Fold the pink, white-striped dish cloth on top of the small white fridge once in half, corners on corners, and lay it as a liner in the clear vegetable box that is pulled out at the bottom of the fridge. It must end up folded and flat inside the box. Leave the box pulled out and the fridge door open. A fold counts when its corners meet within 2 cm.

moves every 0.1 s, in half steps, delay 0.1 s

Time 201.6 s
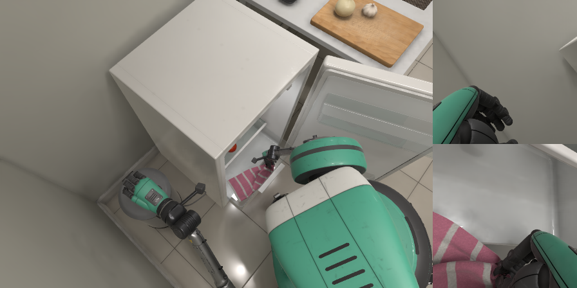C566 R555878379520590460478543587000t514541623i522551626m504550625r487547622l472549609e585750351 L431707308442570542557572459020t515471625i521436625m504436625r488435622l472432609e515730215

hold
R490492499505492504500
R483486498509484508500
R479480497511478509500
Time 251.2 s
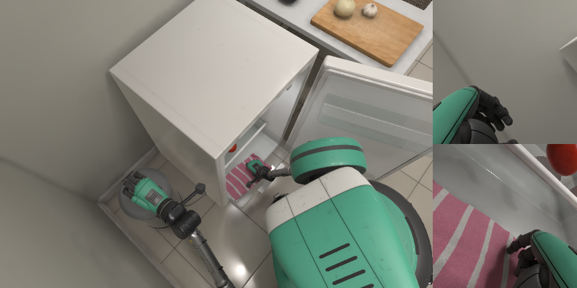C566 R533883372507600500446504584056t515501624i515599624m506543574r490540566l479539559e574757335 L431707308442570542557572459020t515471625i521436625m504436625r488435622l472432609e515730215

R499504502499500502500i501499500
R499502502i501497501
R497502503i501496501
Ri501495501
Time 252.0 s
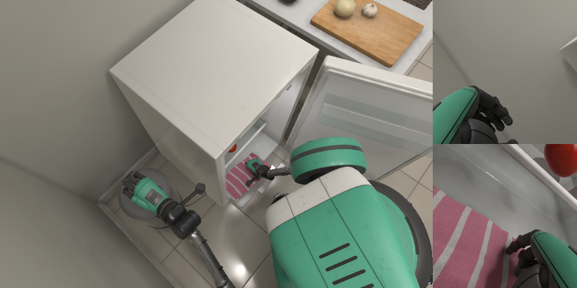C566 R532883373506600500446503584055t515500624i515596625m506543574r490540566l478539560e573757336 L431707308442570542557572459020t515471625i521436625m504436625r488435622l472432609e515730215

hold
Ri501495500
R504504498497500497500t500499500i501496500
R502500501492500493500
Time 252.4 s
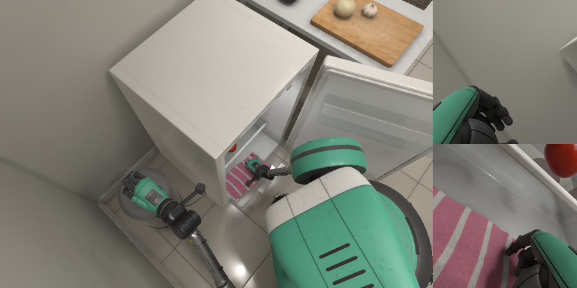C566 R531883373506600500446503584054t515500624i515594625m506543574r490540566l478539560e572757336 L431707308442570542557572459020t515471625i521436625m504436625r488435622l472432609e515730215

R497496503487500491500i501497501
R497494503482500490500
R501496498482500490500i500499501
R508498491
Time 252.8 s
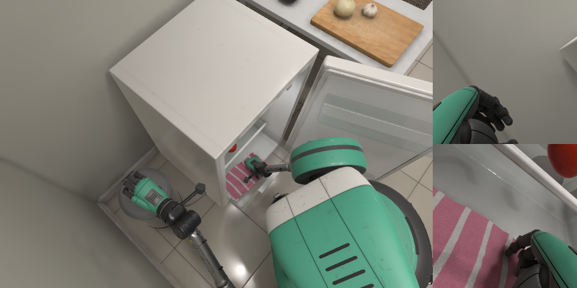C566 R531881374512599491446514583054t515499624i515592626m506543574r490540566l478539560e575756338 L431707308442570542557572459020t515471625i521436625m504436625r488435622l472432609e515730215

R512502486494500498500
R513502485i500499500
R513502485
R510504488
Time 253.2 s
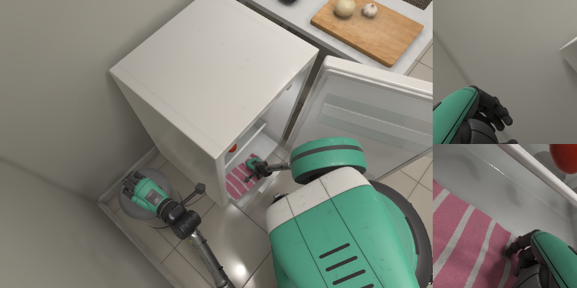C566 R533881371513598488446517583054t515499624i515594626m506543574r490540566l478539560e577756340 L431707308442570542557572459020t515471625i521436625m504436625r488435622l472432609e515730215

R508500494
R505490497i501499500
R506476505t500502500
R512458523t500510501i500493501m500500499r500500499l501500499
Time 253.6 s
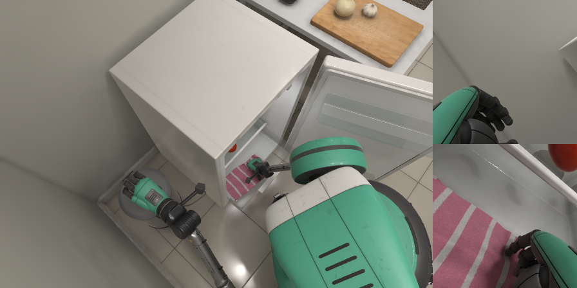C566 R534880370513598488447518583054t515499624i515593626m506543574r490540566l478539560e580755340 L431708308442570542557572459020t515471625i521436625m504436625r488435622l472432609e515730215

R523452541500500497500t500505500i499497500m500500501r499500500l501500500
R528462550500502494500t501509500i500492500m500500499
R530478554500504494500t500499500i500503499m500500501r500500501
R531492556501504493500t500502500i500498500
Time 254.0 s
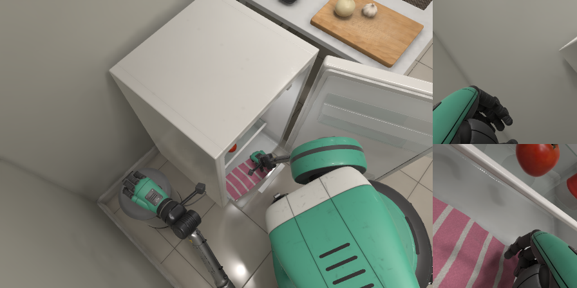C566 R539871379516598488448519583042t515508624i515586626m506543574r490540566l479539560e590750348 L431707308442570542556572459020t515471625i521436625m504436625r488435622l472432609e515730215

R528498547t500511500i500490500m500500499r500500499l500500499
R513498525501500498500t500499500i499500500m500500499r500500499l500500499
R505498507t500498500i500501500m499500500r500501500l500500501
Rm500500501r500500501l500500501
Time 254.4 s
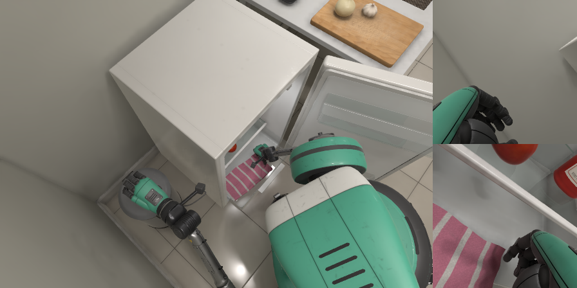C566 R544870387518598488449520584038t515511625i515584626m506543574r490540565l479539559e590748352 L431707308442570542557572459020t515471625i521436625m504436625r488435622l472432609e515730215

hold
R500500503500502500500t500497500i500503500
R502502513498510499500
R505506522495518496500t500496500i500504500
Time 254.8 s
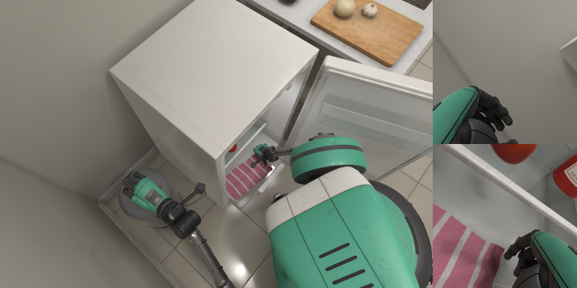C566 R544870388518598488451520585043t515507625i515587626m506543574r490540566l478539560e590748352 L431707308442570542557572459020t515471625i521436625m504436625r488435622l472432609e515730215

R506516526493520496500t500496500i500504500
R508524525494516498500t500495500i500505500
R504528517
R501528508
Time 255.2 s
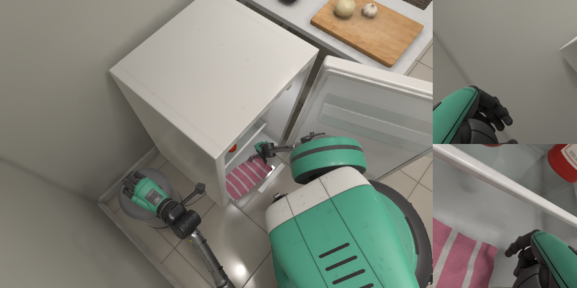C566 R545875392518596481462525589051t515502625i515592626m506543574r490540566l478539560e583749354 L431707308442570542557572459020t515471625i521436625m504436625r488435622l472432609e515730215

R497524500
R494516492
R489508488
R486504485500502500500
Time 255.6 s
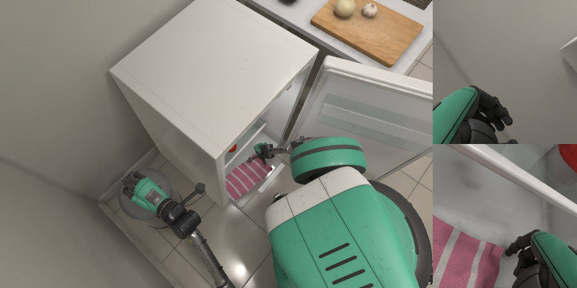C566 R544879392518596481462525589053t515501625i515593626m506543574r490540566l478539560e573752351 L431707308442570542557572459020t515471625i521436625m504436625r488435622l472432609e515730215

R487500481
R486498480
R489496482
R489494485
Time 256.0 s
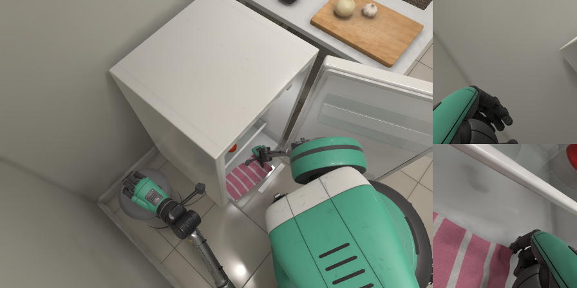C566 R541879388518596481463525589053t515501625i515593626m506543574r490540566l478539560e573753349 L431707308442570542557572459020t515471625i521436625m504436625r488435622l472432609e515730215

hold
R500492497
R504480501
R505466504
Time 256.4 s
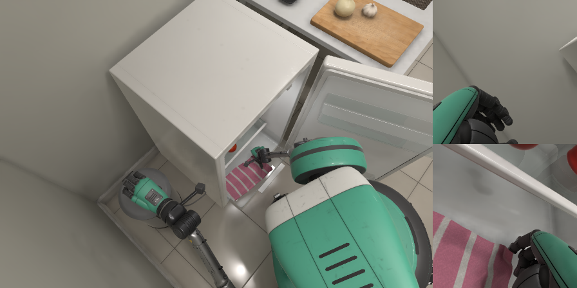C566 R540878387518596481463525589053t515501625i515593626m506543574r490540566l478539560e576753349 L431708308442570542557572459020t515471625i521436625m504436625r488435622l472432609e515730215

R500456497e553476524
R492460485502498501500
R479478469503490503500
R468496457506484505500
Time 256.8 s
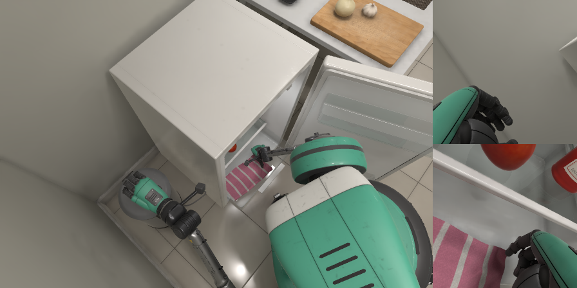C566 R539869385518597482461524589053t515501625i515593626m506543574r490540566l478539560e587748353 L431707308442570542556572459020t515471625i521436625m504436625r488435622l472432609e515730215

R462504452506480508500
R459504452506480508500
R459504452506480508500
R462504452505480510500
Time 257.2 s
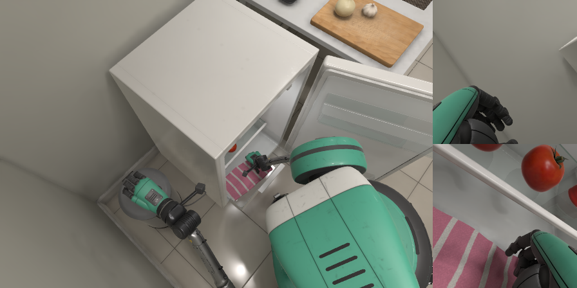C566 R531870375515598490448517584053t515501625i515593626m506543574r490540566l478539560e587751348 L431707308442570542557572459020t515471625i521436625m504436625r488435622l472432609e515730215

R462504452505482510500
R467504459506484508500
R481502476503490505500
hold
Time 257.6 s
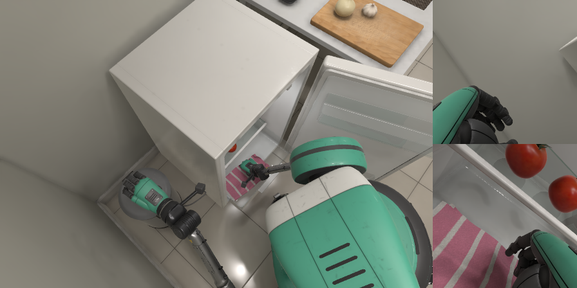C566 R524871366510599496437510577053t515501625i515593626m506543574r490540566l478539560e586753341 L431707308442570542557572459020t515471625i521436625m504436625r488435622l472432609e515730215

hold
R520494523498508496500t500497500i500503500
R540490545495516493500t500495500i500504500
R551492554494520492500t500494500i500505500e516480540
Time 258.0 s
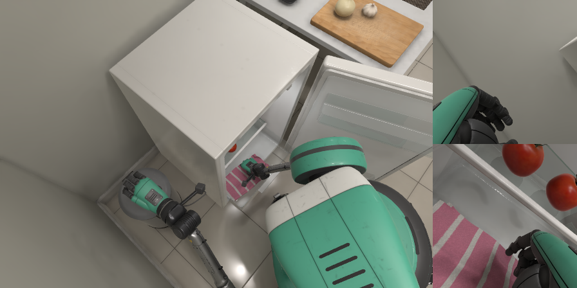C566 R526870369512599494439512579056t515499625i515595626m506543574r490540566l478539560e587753342 L431707308442570542557572459020t515471625i521436625m504436625r488435622l472432609e515730215

R549496553492520491500e509482539
R549496553492520491500t500497500i500503500e505484534
R548498554494520492500
R550502556494520492500
